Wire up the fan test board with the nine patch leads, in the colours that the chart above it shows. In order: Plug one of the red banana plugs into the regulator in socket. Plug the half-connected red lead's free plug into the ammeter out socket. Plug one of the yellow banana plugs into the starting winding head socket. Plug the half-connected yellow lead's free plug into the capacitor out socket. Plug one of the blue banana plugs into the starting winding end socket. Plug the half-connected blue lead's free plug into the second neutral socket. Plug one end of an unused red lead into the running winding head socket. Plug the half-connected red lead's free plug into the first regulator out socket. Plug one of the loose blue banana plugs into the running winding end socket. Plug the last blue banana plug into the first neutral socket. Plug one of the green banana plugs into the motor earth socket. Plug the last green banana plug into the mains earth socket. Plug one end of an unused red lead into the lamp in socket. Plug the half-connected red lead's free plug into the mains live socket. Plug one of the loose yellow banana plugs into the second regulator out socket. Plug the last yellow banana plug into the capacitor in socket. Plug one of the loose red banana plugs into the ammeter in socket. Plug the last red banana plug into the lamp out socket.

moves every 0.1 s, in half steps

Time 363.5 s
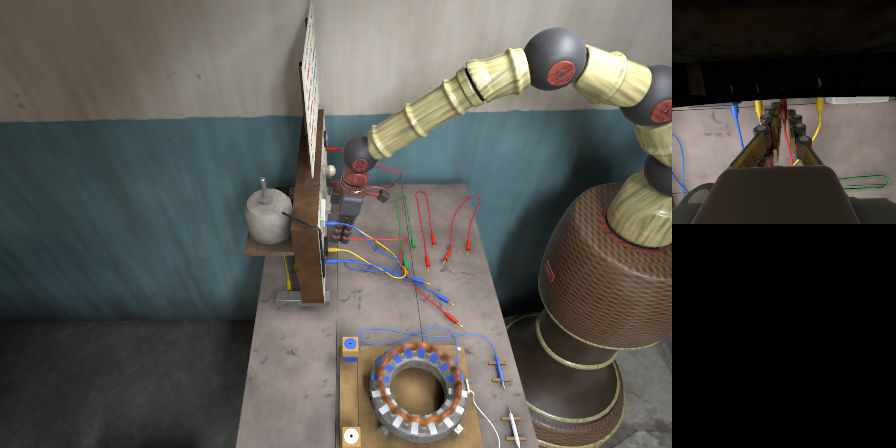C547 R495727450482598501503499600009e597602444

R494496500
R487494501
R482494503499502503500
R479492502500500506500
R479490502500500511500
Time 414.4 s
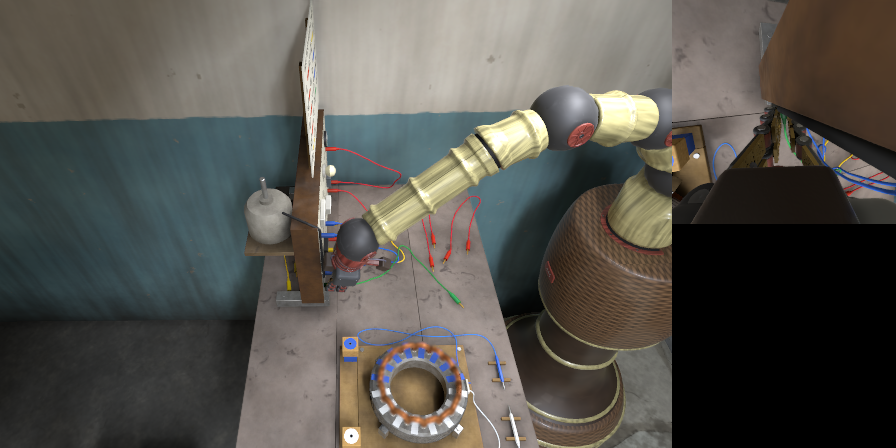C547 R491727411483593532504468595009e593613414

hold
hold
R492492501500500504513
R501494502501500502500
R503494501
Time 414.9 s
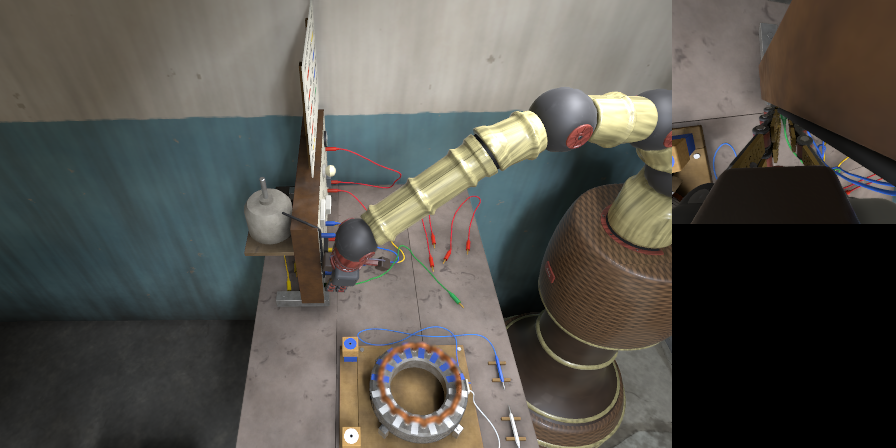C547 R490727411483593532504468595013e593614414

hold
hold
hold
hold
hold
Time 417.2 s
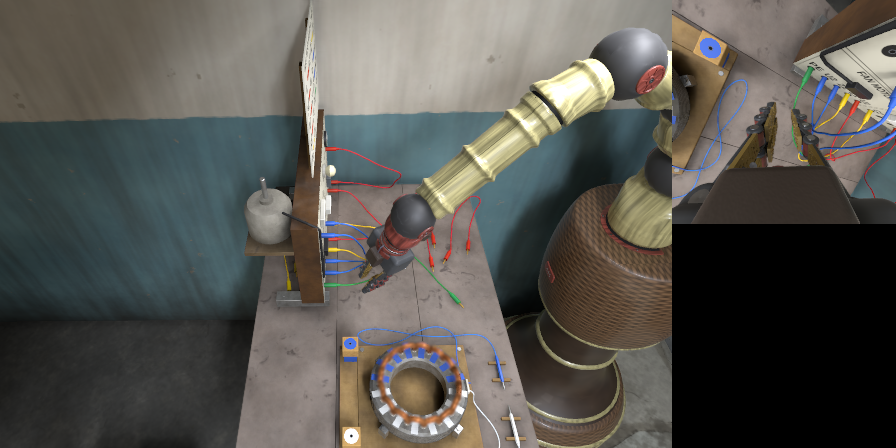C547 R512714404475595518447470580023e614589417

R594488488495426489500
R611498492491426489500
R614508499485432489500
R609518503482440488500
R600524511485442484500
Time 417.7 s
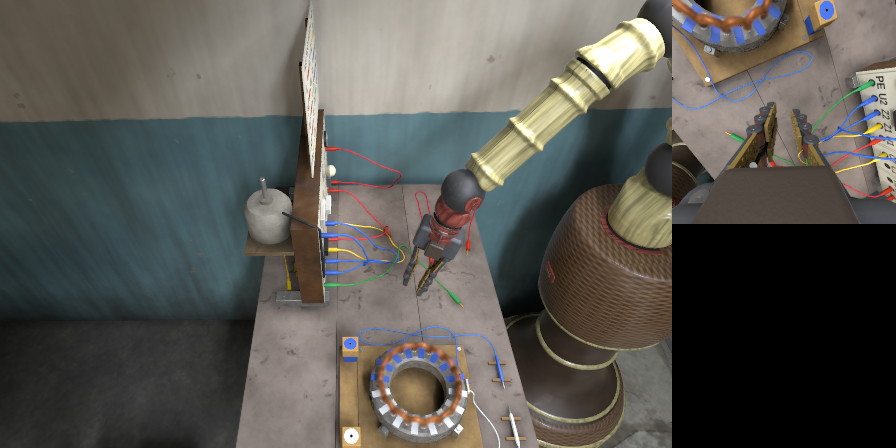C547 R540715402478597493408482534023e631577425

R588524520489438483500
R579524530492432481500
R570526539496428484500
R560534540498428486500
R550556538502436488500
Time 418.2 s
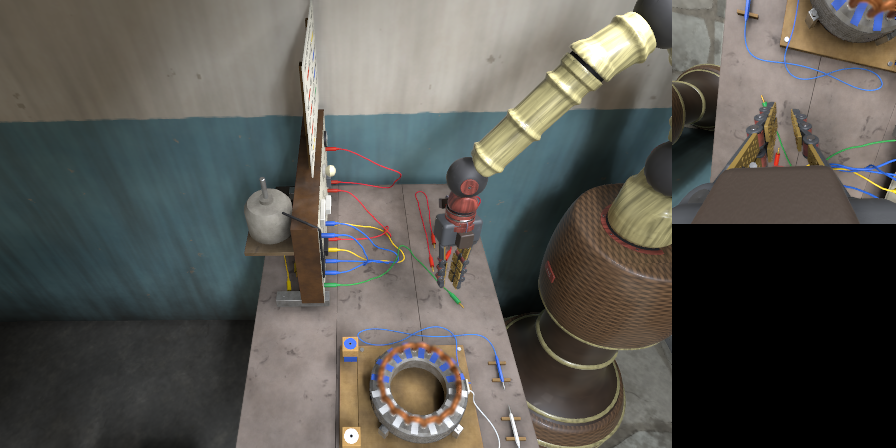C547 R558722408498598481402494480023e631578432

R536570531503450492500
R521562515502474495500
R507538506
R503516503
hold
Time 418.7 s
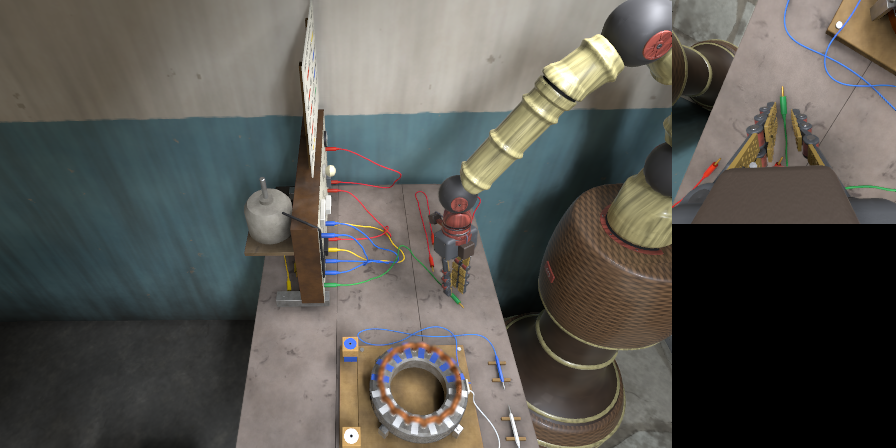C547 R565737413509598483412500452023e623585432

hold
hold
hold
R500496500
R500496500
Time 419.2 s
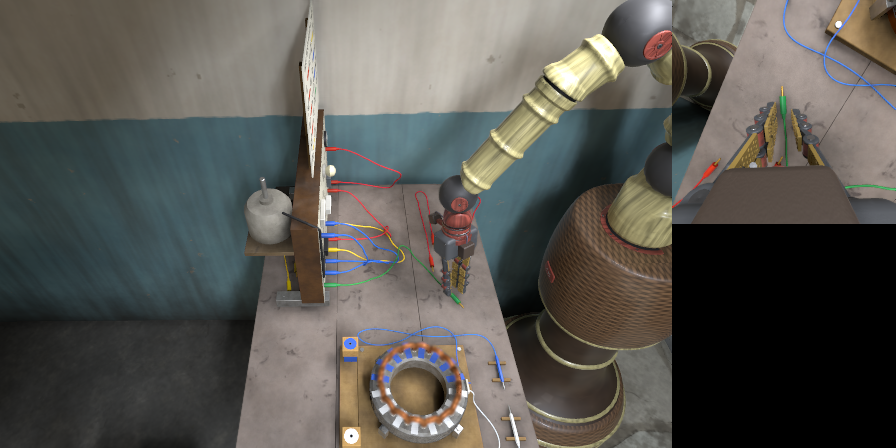C547 R565736413509598483412500452023e623585432

hold
hold
R503502501500498500500
R506508498
R506516498
R504520498
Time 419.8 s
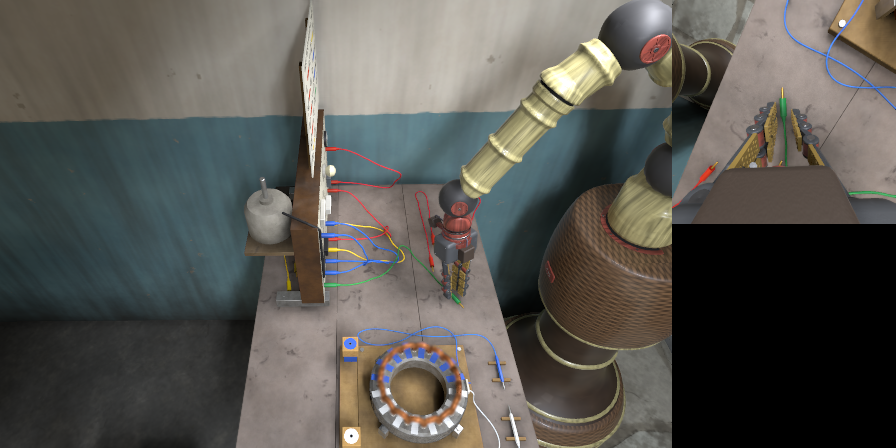C547 R565739412509598484412500452023e621586431

R503518501
R503510501
R503504501
hold
hold
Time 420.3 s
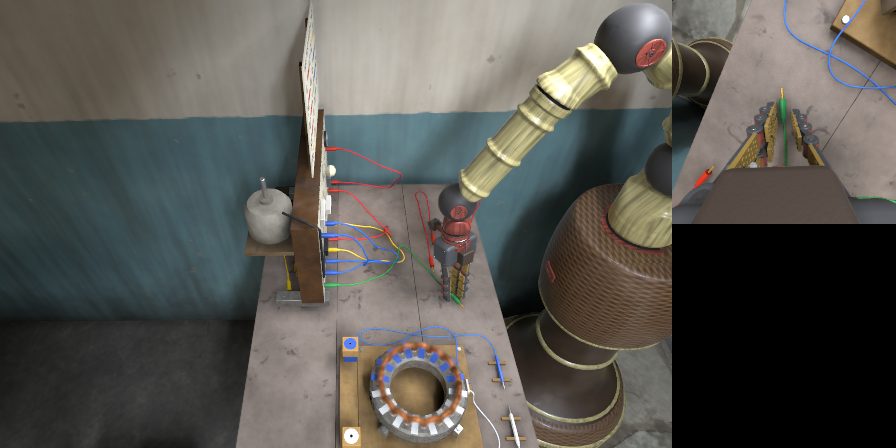C547 R565741412509598484412500452023e620588431

R503502501500500500477
hold
R503500503
hold
R503500501
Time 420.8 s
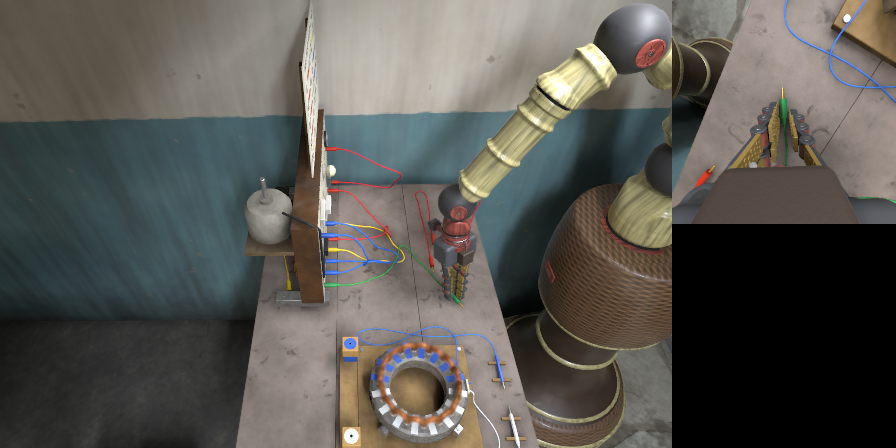C547 R565741412509598484412501452011e620588431

hold
hold
hold
hold
R503478501
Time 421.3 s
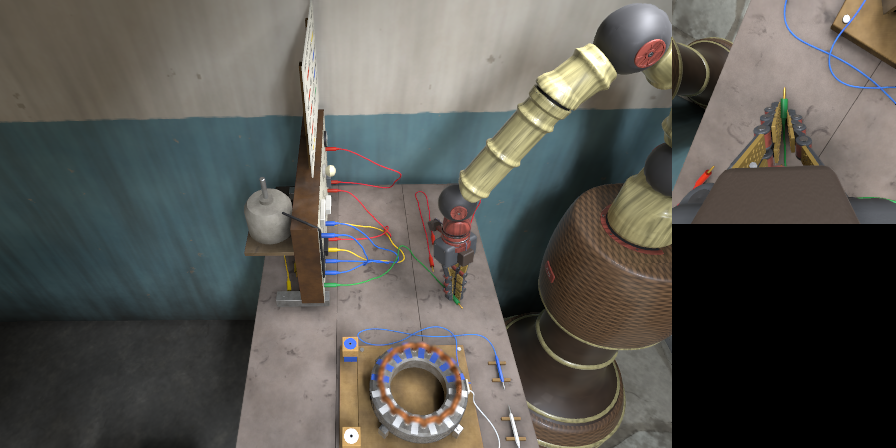C547 R565741412509598484412500452009e620588431

R501456502500504500500
R490424497500518500500
R478398494498536501500
R466384490498558501500
R458384487500572500500
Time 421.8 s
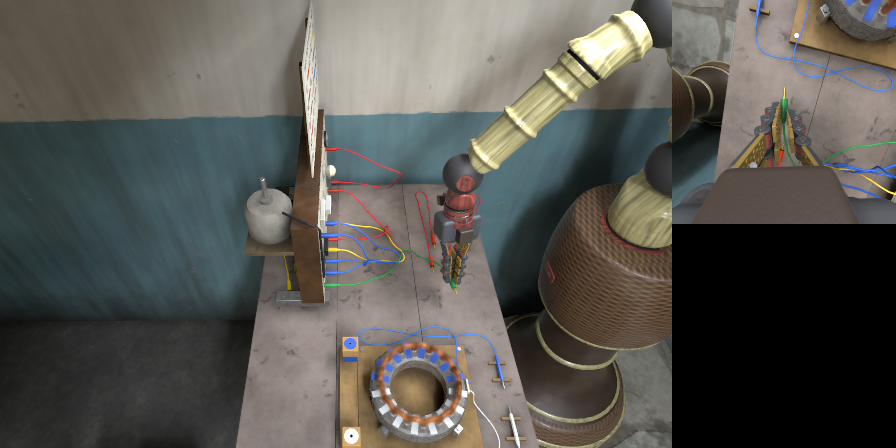C547 R559718410502598482401499483008e631577432

R453386485499578498500
R449392486499580498500
R444404490498580501500
R439416494498580501500
R432434502498580501500
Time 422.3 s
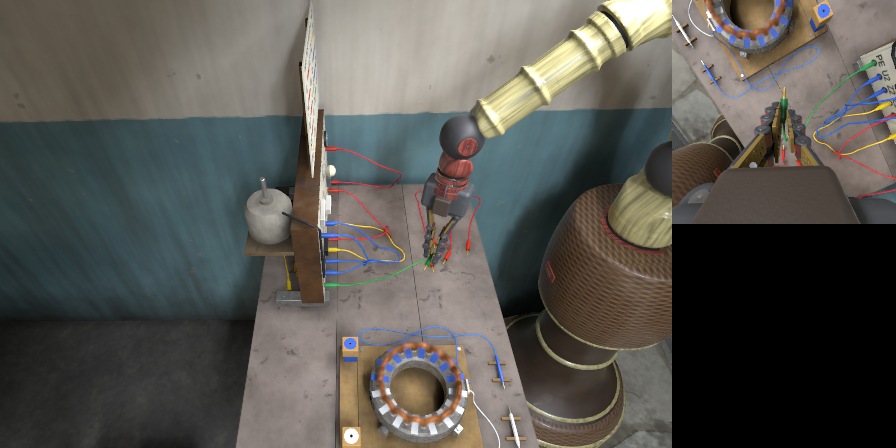C547 R544693407490598485415500553008e640570432

R423450508500580500500
R415470513500580500500
R407486516498580501500
R402498520499578503500
R401504523499574503500
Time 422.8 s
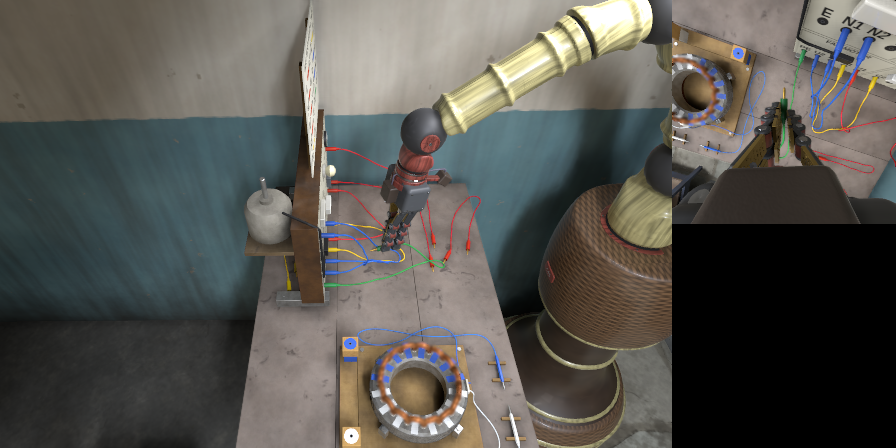C547 R519688411483598495472500596008e627575430

R406510519499556503500
R413516514499536503500
R430514509501518502500
R451508507
R472500505
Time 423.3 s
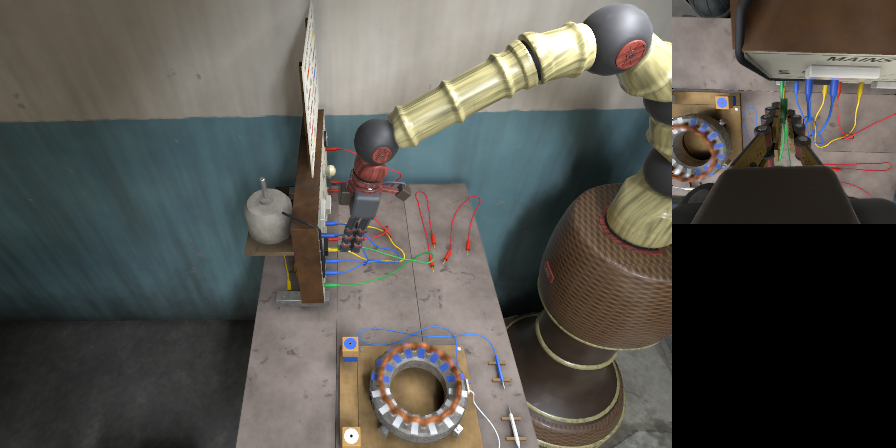C547 R499692413483598500496500600008e611586428

R488496503499500503500
R496496502
hold
hold
hold
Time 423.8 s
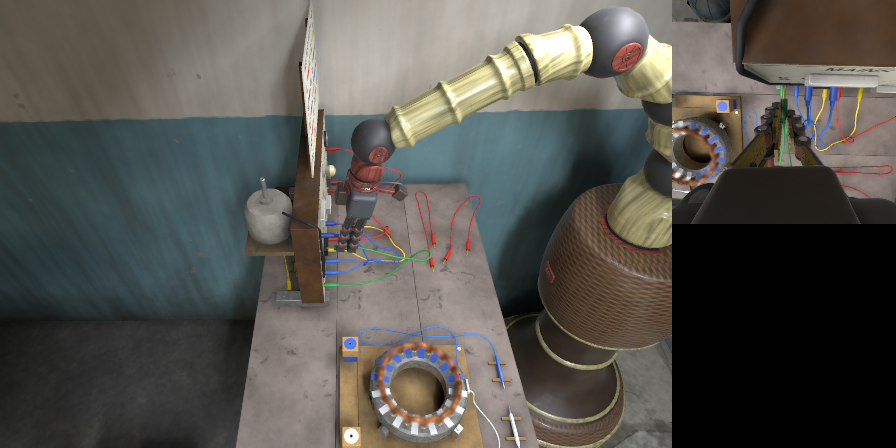C547 R498692413482598499496500600008e609587428

hold
hold
R505494502
hold
R505496502
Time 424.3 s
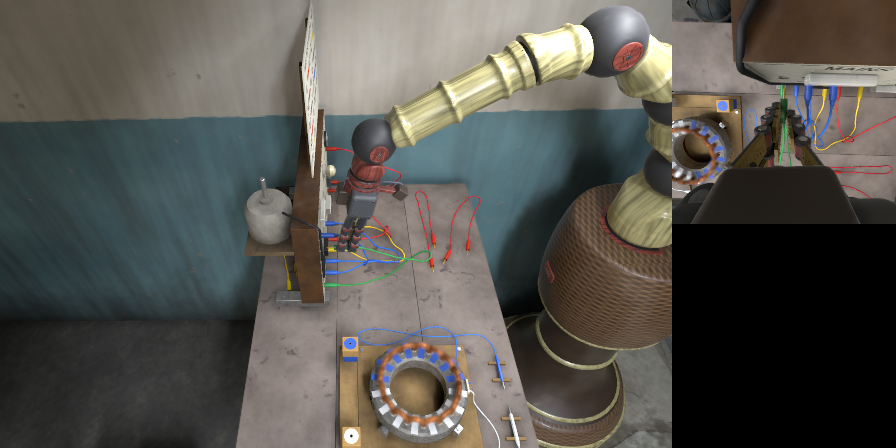C547 R498692413482598499496500600008e610587428

hold
hold
hold
R496496502
R490496502501502502500
R487496501
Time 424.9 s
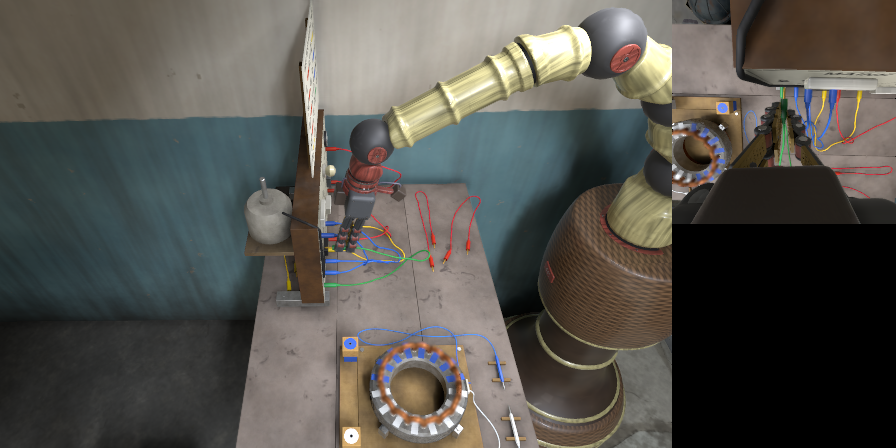C547 R497692413481598500497500600008e609588428

R487496501
R486496503
R486496503
hold
hold
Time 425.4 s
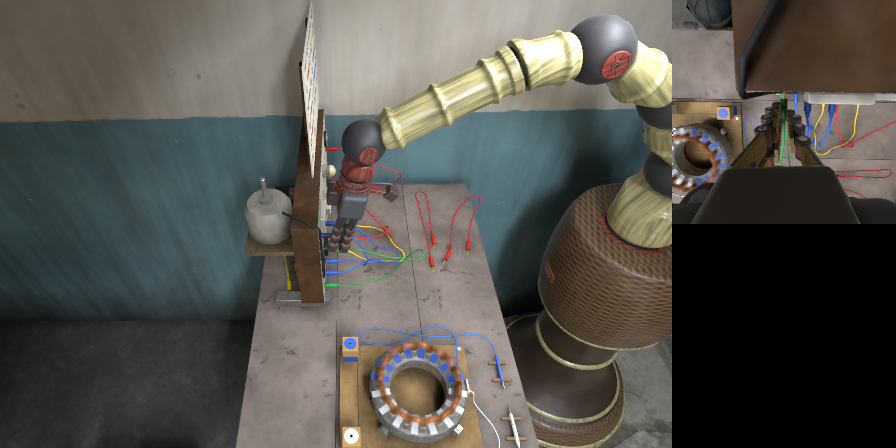C547 R493692413481598500496500600007e606590428

hold
R494496502
R488496503
R481502501499500503500
R477498501500500506500
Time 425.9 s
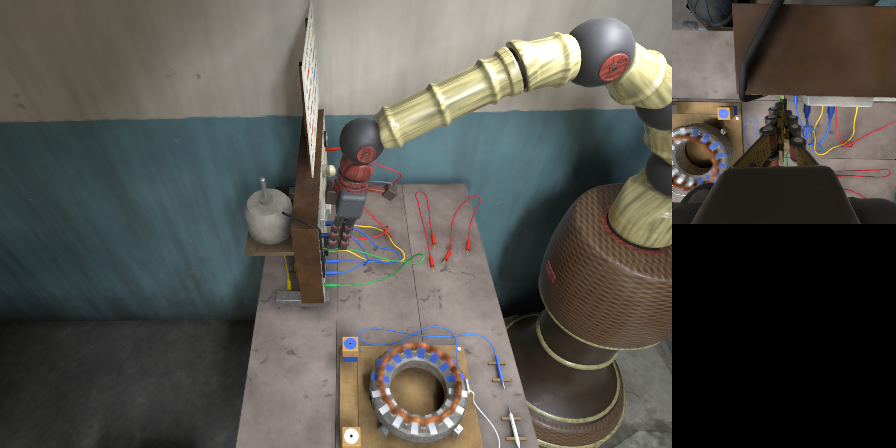C547 R493692413482598500496500600000e605591428

R470496501500500511500
R468494500499500513500
R472496501
hold
hold
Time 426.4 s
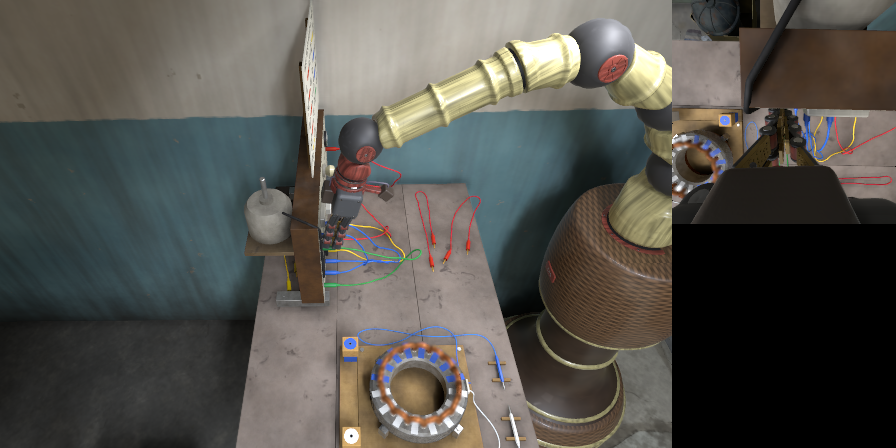C547 R489691413478597500496499600000e604592427

hold
hold
hold
hold
hold
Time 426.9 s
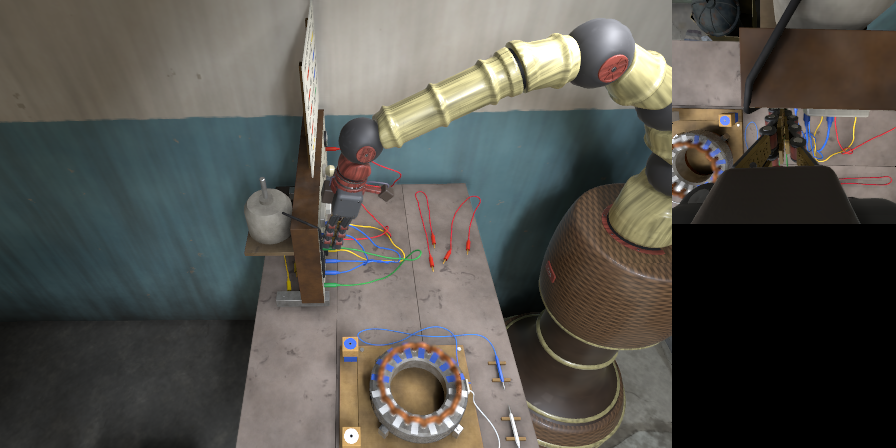C547 R489691413477597500496499600000e604592427

hold
R503498501499506503523
R512494502498512501500
R514494503500510500500
hold
hold
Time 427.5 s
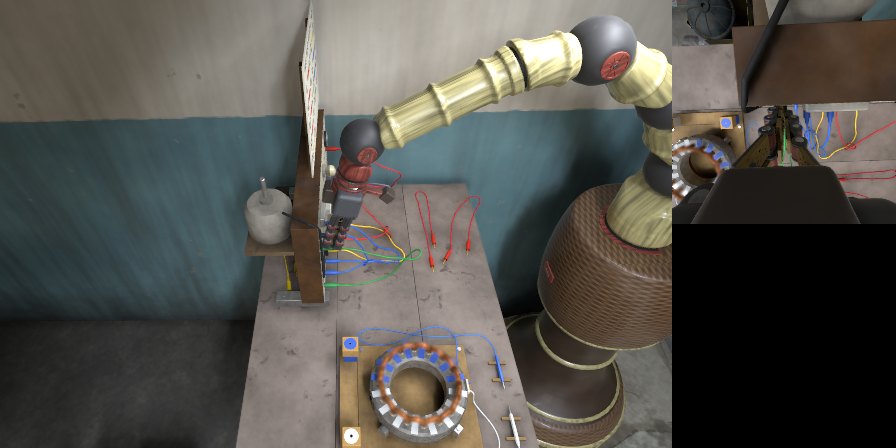C547 R490691413478597501502500600005e606590427

R507494501
hold
hold
hold
hold
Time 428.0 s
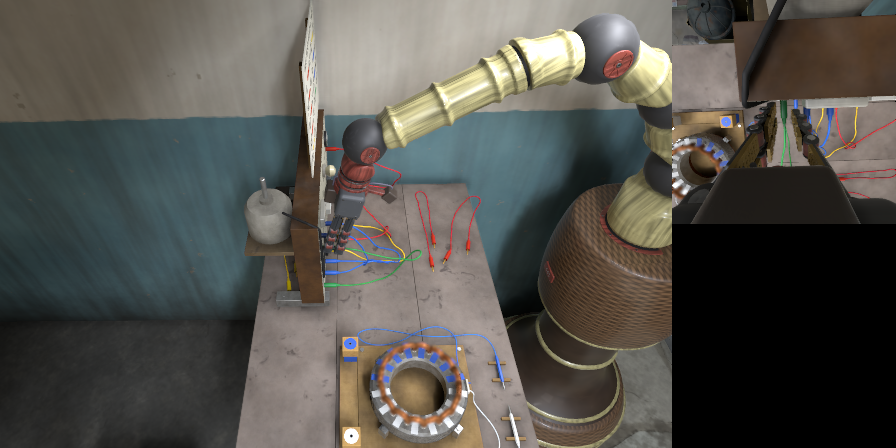C547 R491690413477597501502500600023e607589427

R505500502498500501496
R512504502
R516510502500500500500
R518512501
R515510500
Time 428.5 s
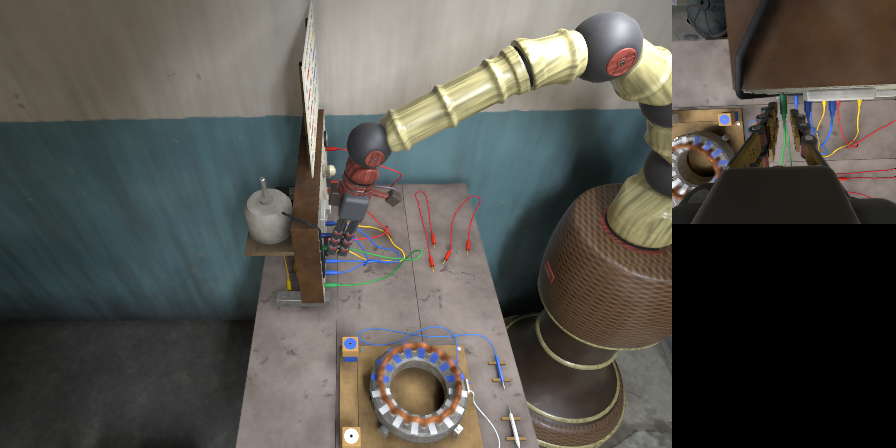C547 R493693413477597501502500600019e608589427

R513508501
hold
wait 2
R503496503500500500488
hold
hold
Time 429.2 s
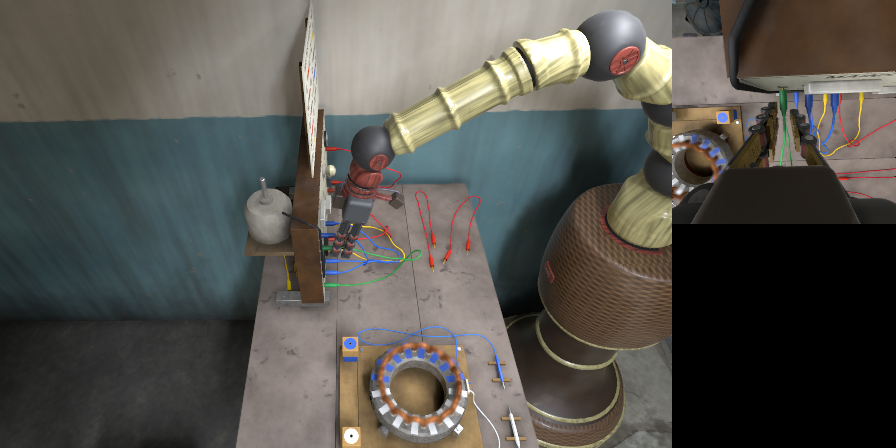C547 R495694413477597501502500600019e609588427

hold
hold
hold
hold
hold
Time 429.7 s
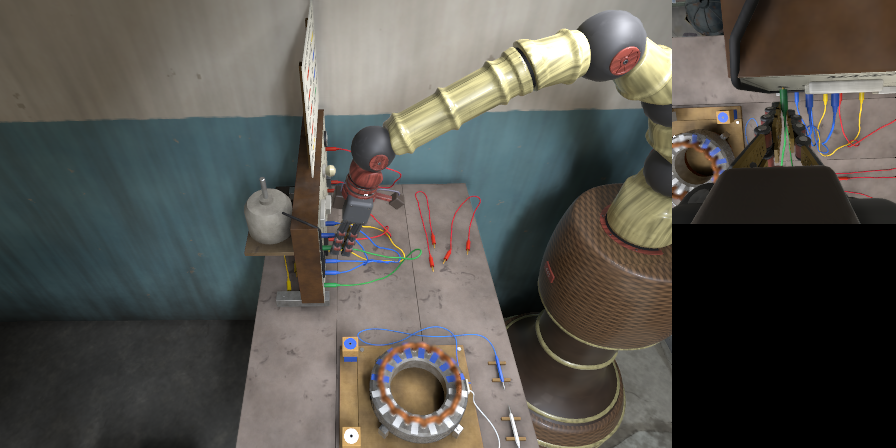C547 R495694413477597501502500600008e609588427

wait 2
R501496502
R499496503
R492494501499502503500
R484492502500502504500
R479492502500500506500
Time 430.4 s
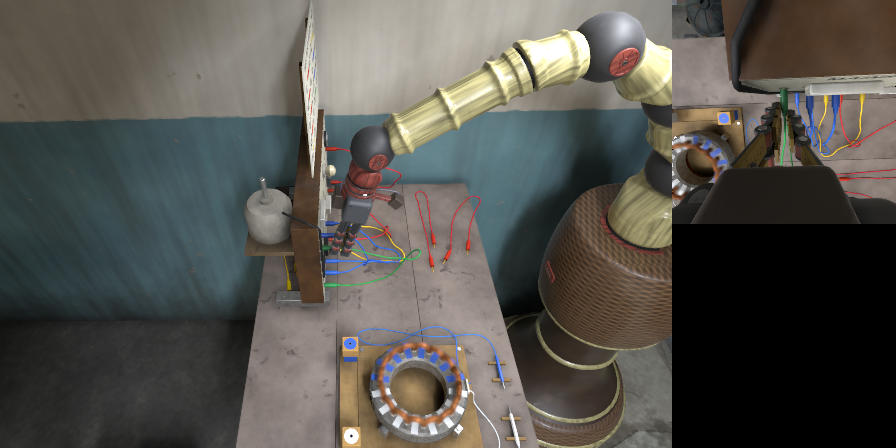C547 R494694413477597501503500600008e608589427

R479492502
hold
hold
R492494501500500504515
R503496501499500503500
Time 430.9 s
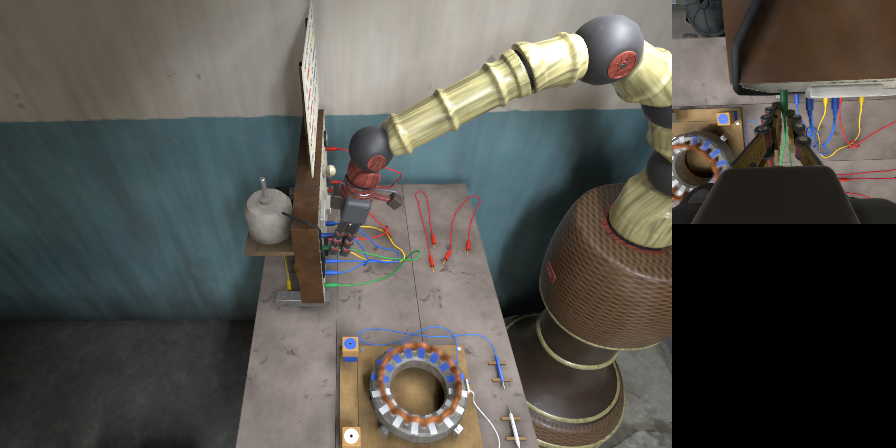C547 R494694413477597501502500600008e607590427

R505496502
R505496502500500500500
hold
hold
hold
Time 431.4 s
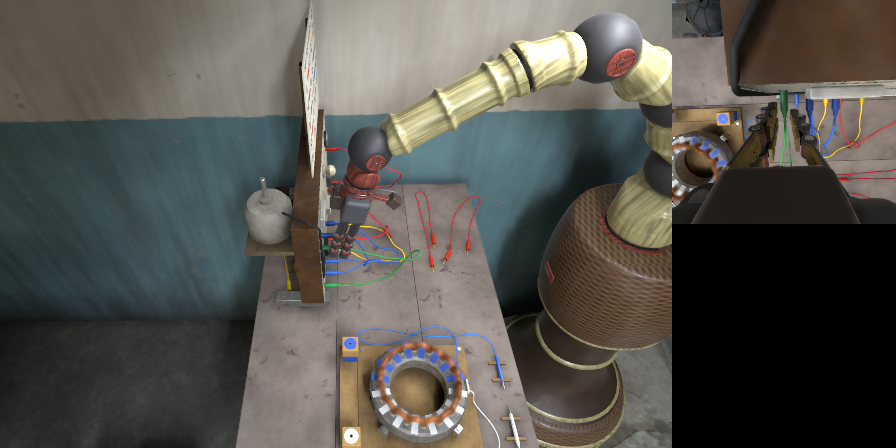C547 R494695413478597501502500600023e608589427

hold
hold
hold
hold
hold
R513480501
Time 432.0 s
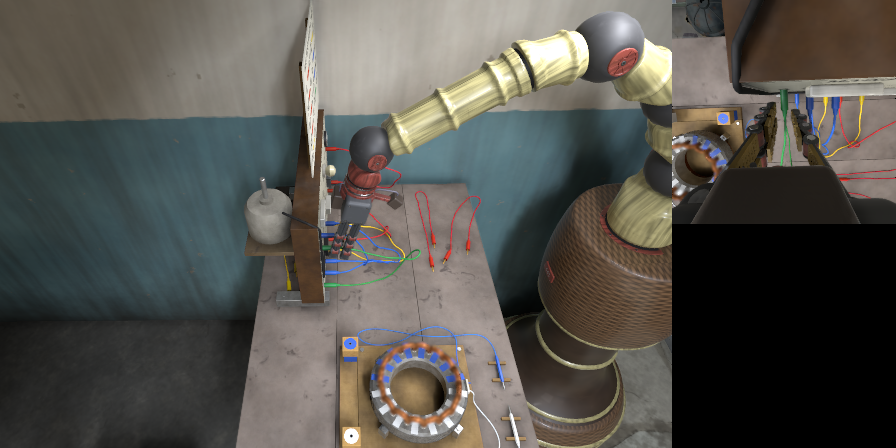C547 R494694413477597501502500600023e608589427

R529466503501496502500
R562462516501482502500
R594472529500466500500
R614484542500452500500
R622500550499442498500
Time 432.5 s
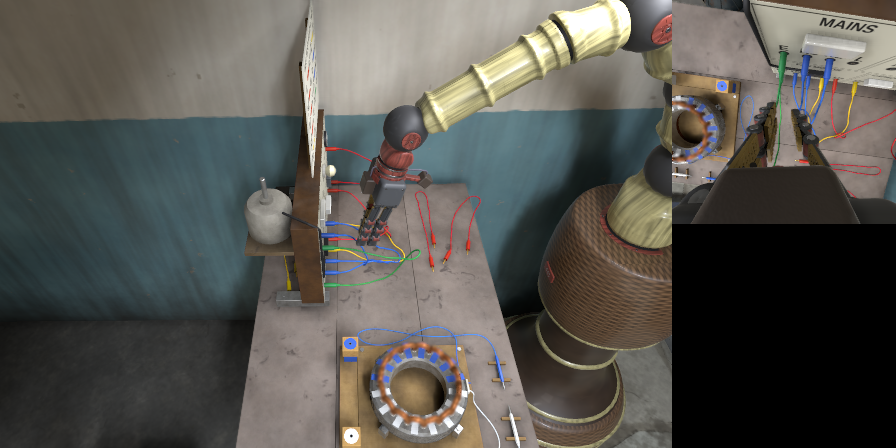C547 R509688416476597497485499599023e625576432

R623514552501436497500
R620522551501432497500
R614536551501428497500
R604552553503424497500
R585574554504422494500
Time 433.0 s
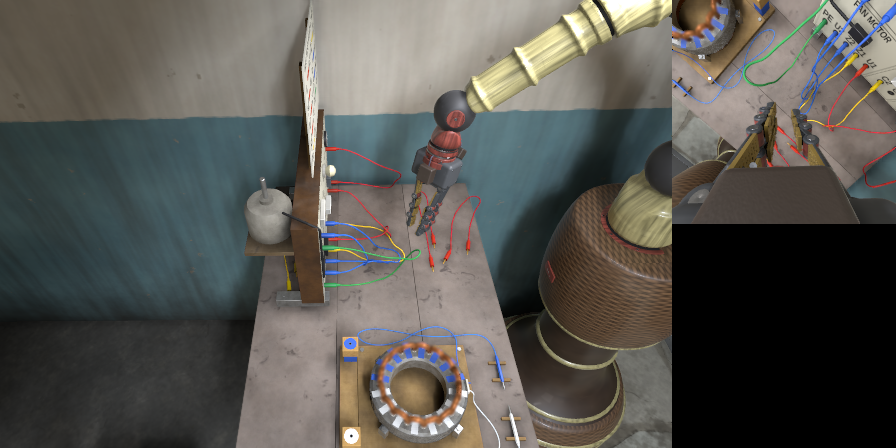C547 R543696431484597483425499566023e641569440

R564592552504424494500
R546606548505426496500
R533610543506432498500
R524608531504448500500
R517602521503464501500
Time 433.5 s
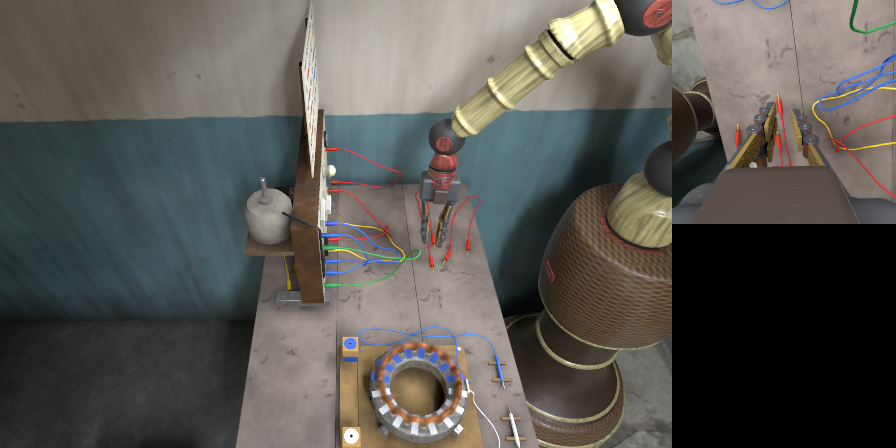C547 R554721442498598480401501513023e628580446

R511576511503482501500
R506548504
R503520501
hold
hold
